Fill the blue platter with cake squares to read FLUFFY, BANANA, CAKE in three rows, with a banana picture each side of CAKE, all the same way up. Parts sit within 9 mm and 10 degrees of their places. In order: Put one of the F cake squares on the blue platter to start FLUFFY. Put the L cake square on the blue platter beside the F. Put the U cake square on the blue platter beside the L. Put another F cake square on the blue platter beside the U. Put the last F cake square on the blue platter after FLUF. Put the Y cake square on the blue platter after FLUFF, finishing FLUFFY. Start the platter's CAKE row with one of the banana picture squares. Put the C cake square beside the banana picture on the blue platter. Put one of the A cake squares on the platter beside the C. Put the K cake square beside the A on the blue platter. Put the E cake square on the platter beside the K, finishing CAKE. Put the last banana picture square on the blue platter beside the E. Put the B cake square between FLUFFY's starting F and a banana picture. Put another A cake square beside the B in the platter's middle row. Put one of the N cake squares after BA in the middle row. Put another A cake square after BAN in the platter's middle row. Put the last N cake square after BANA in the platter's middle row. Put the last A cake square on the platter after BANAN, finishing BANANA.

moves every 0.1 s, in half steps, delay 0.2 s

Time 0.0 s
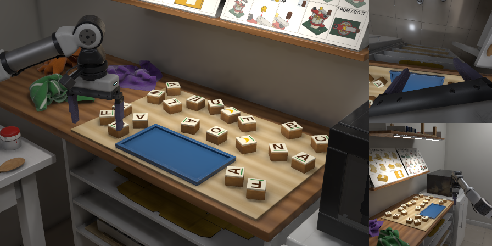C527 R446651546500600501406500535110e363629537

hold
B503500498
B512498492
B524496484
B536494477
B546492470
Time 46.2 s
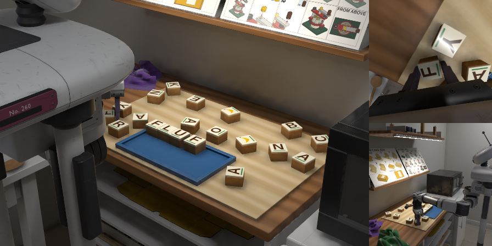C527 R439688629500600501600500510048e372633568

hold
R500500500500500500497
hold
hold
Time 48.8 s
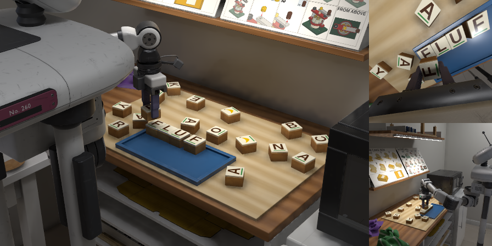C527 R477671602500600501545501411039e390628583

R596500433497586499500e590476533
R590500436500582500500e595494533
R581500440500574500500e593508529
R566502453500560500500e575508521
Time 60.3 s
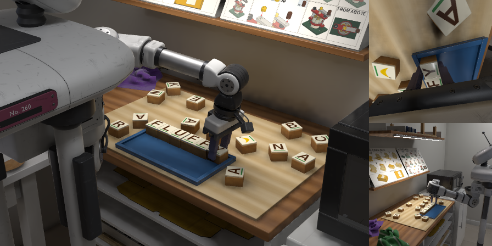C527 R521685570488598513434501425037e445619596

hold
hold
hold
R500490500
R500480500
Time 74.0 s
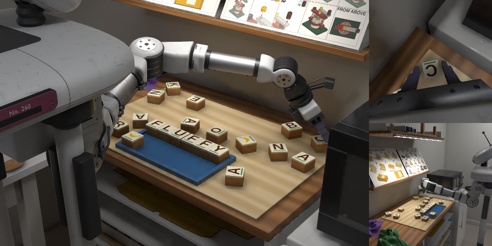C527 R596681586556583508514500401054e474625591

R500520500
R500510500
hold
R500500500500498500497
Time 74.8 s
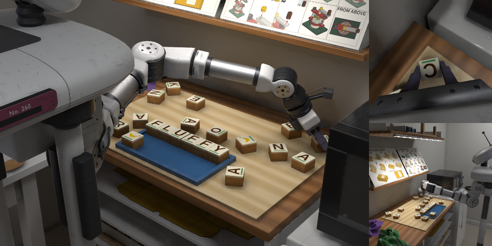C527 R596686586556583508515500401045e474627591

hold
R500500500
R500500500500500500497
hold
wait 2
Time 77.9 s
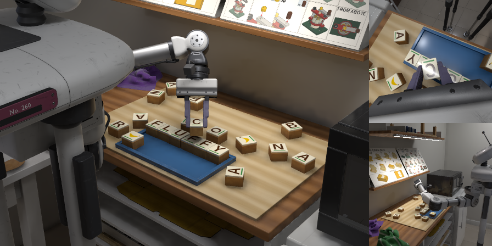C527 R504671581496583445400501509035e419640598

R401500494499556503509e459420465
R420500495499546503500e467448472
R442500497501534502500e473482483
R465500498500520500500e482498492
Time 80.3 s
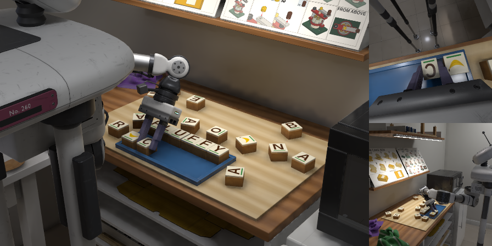C527 R472685579463583459425499566037e405623590

hold
hold
hold
R500490500
R500480500
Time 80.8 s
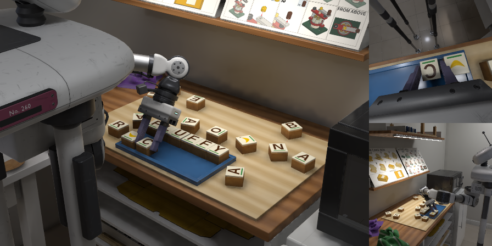C527 R471685579463583459425499566048e405623590

R500470500
R503462501
R507458510504498498500
R515464519509496495506
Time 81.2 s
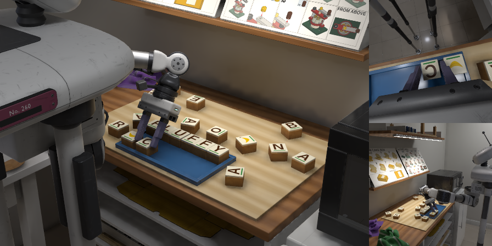C527 R471681579463583459425499566048e405621589

R529478532514492492500e512478496
R541492546519488490500e518480499
R553500560526486486500
R560502570532484483500
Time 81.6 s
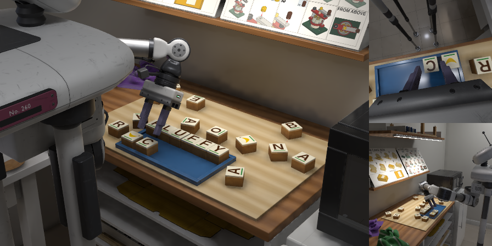C527 R476673584468587464422497562054e407616588

R566502576533480482500
R568504579533480480500
R566512576530480479500
R559520568528482480500e513530516
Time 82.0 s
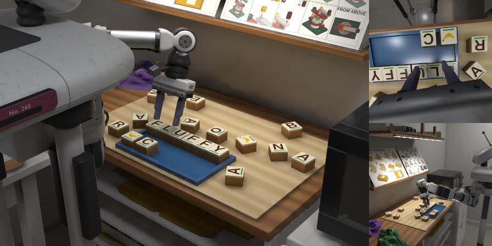C527 R487674597481596479415495553054e410615589

R547524554523486483500e509536516
R535522540516490487500
R520516525511492492500
R511508512506496494500
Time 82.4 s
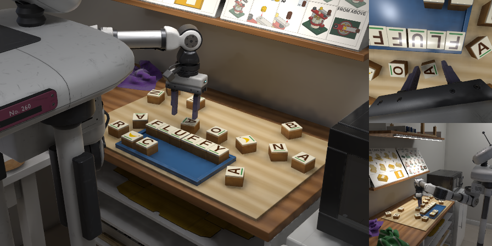C527 R500677611496600496409498541054e414620592

R505502504
R501500502
hold
hold
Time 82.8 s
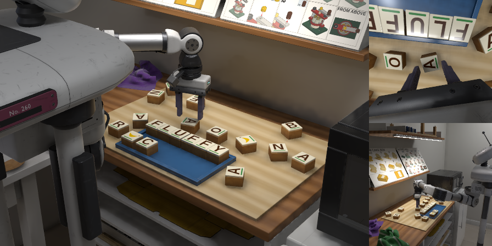C527 R503679615500600501407500538054e415621593

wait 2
R500510500
R502520499
R502532499
R500540500500500500497
R500534500
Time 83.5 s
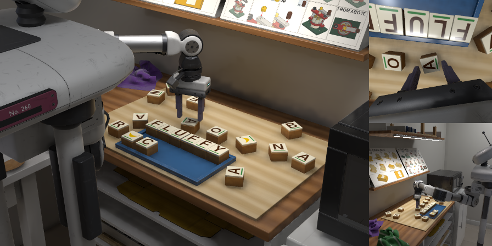C527 R503681615500600501407500537054e415622593

R500522500
R500510500502500499497
hold
R500500500500500500497
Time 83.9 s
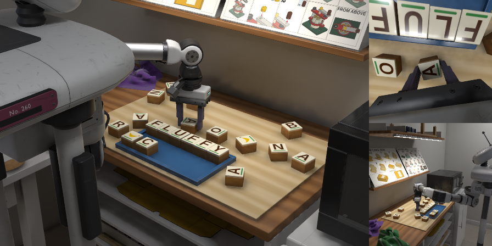C527 R503687615500600501407500537051e415625594

hold
R500500500500500500497
hold
hold
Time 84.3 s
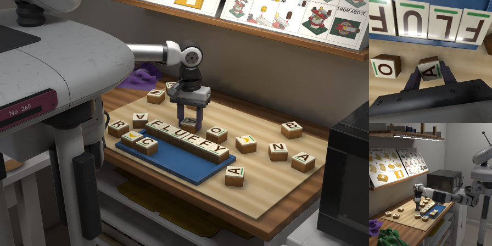C527 R503688615501600501407500537044e415625594

R500500500500500500497
hold
hold
R500492500
R500484500500500500497
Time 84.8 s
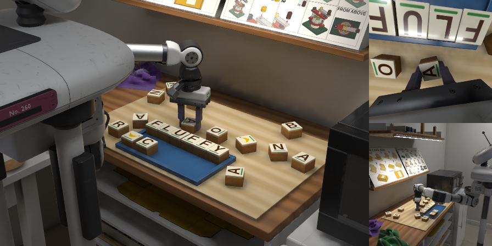C527 R503688615501600502407500537041e414625594

R500470500500500500496
R499456498500498500509
R495448491500492500497
R490450481500482500500
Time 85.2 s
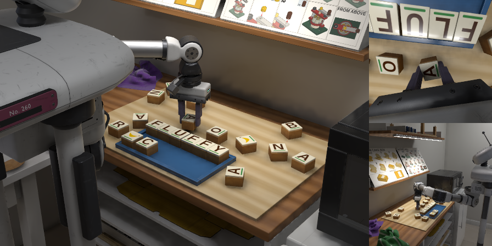C527 R503682615501600502407500537038e414622593

R482460462498468501500e478476485
R472470444498454501509e467492486
R464480429500440500509e456492481
R458488418500432500497e450498479
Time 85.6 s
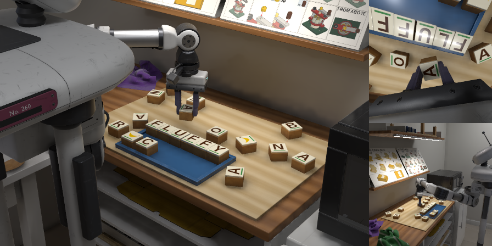C527 R499673607500600501401500515038e410618590

R456494410498426501496e452500478
R454498407497424499509e451494472
R456500410498426501500e456504478
R461500419498432501497e464500479
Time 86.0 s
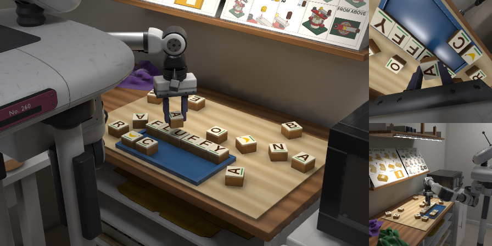C527 R490672588500600502407501463036e399617585

R470502436498446501509
R476504451499460498500
R486504469500474500509e486500491
R493502483498486501500e495512503
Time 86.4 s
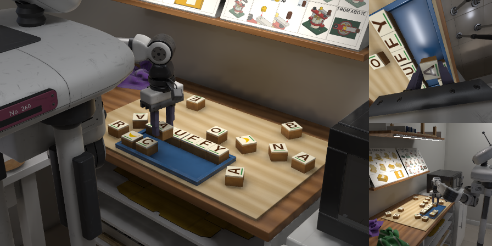C527 R483672574500600502430501429038e392615580

R499502494e498510505
hold
hold
hold
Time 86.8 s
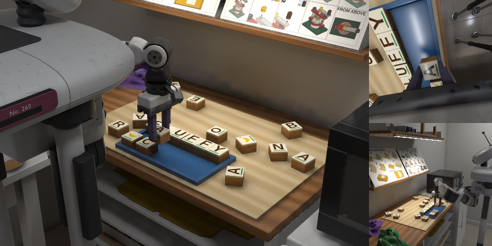C527 R482673572499600501434500425038e392617580

hold
R500512500
R500526500503500501500
R500542500
R500550500
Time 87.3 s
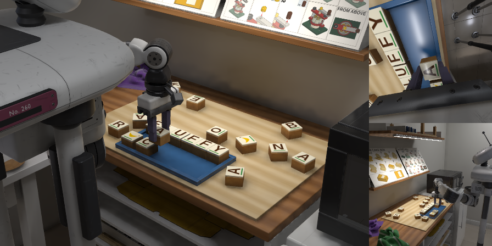C527 R482675572499600501434500425038e392617581

R496546505
R490536507
R487522509
R487512509500500500510
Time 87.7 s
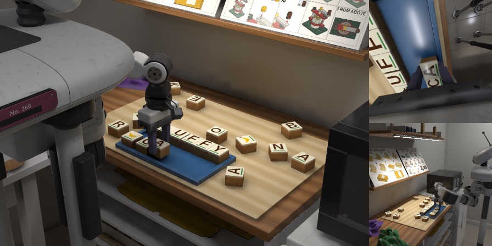C527 R481684573499600502434501425038e392620582

hold
hold
hold
hold
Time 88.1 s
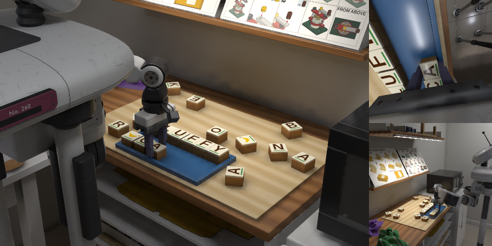C527 R479686574499600502434501425038e390622581

hold
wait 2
R500490500
R500480500
R500468500
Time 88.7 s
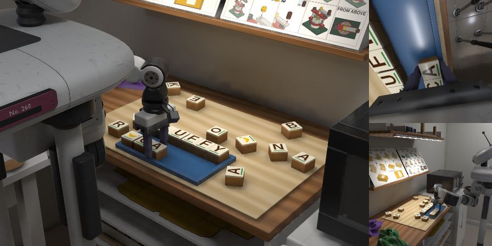C527 R479686574499600502434501425048e390622581

R499462503
R500460513502502499500
R502462529504506500506
R503472553508510502500
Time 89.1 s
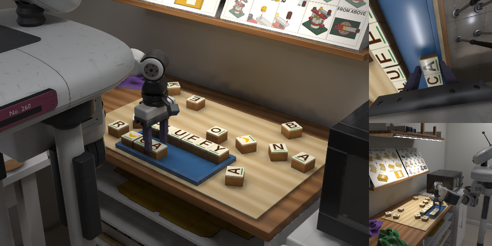C527 R479680574499600502434501425048e389620580

R506484574511512503500
R507494598514516504500
R509498613516520505500
R511500621519522506500
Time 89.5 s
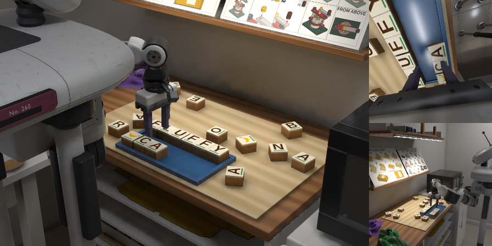C527 R480674585498600507429504429054e390618580

R511500626520520507500
R512500628520520507500
R509500627520522507500
R509500627519522510500
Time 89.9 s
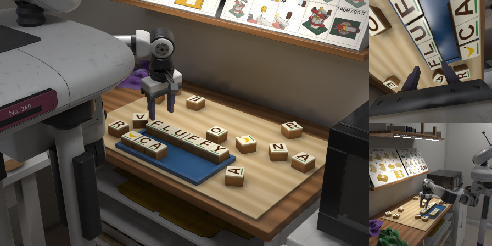C527 R482673610496598520419509441054e395619584

R512500628519522510500
R512500628519522510500
R512502628519520510500
R512506628520520512500
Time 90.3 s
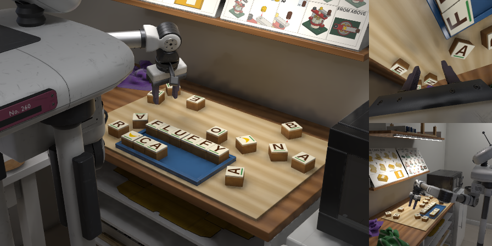C527 R484673637494594533411509456054e403620588

R511512626520520512500
R510518620518518513500
R509520609517516511500
R508514587514514509500
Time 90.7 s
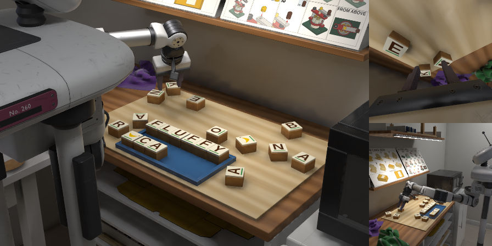C527 R487675667492588547404506472054e416624594

R507504564511512508500
R506500540
R504500520505504502500
R502500508503502501500
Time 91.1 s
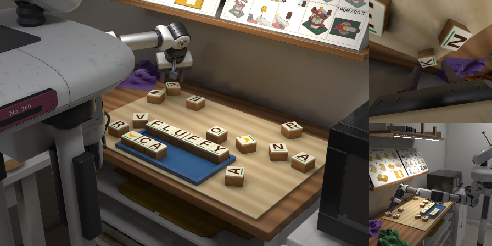C527 R488677684491583555402501482054e423627597

hold
hold
hold
hold
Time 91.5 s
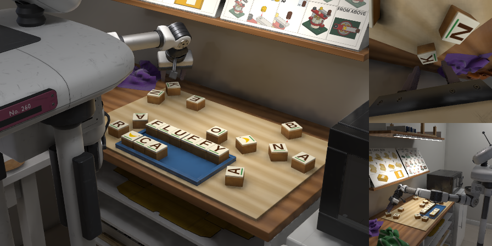C527 R489677686491582556402501483054e423627597

R501512502495500498500
R503524501489500497500
R502534499485500497500
R501536497483500498500
R501530497480500497500
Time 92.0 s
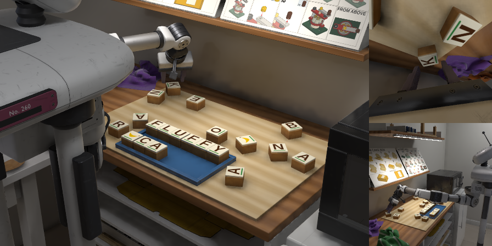C527 R489679686492584553402501483054e424629597

R502522499478500496500
R500514500479500495500
R499508498485500497497
R499502498490500499500
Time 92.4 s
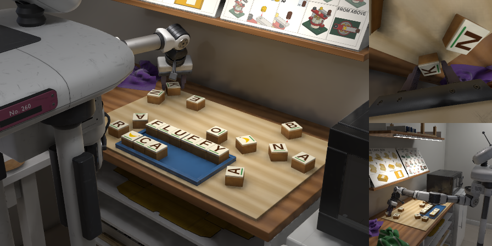C527 R489686686494592538402501482054e430634599

R502500499493500499496
hold
R500502500500500500497
hold
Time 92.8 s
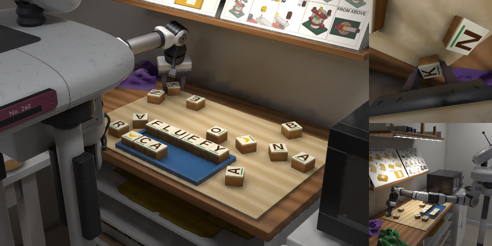C527 R489686685495595531402501482050e432635599

R498500501500500500497
hold
R500500500500500500497
hold
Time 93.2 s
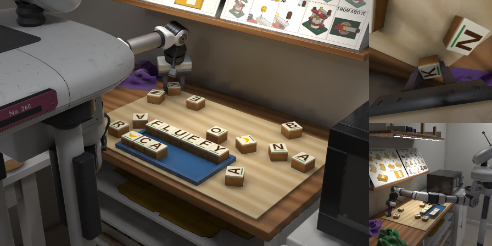C527 R489686686495595532402501482044e432635599

hold
R500500500500500500497
hold
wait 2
R500494500503500496500
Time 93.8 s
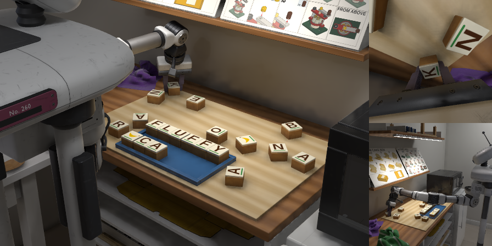C527 R489686686495595532402501482040e432635599

R500486500510502493497
R498472501519502485496
R500462500524504478509
R500452500529506473497
R502446499531504474496
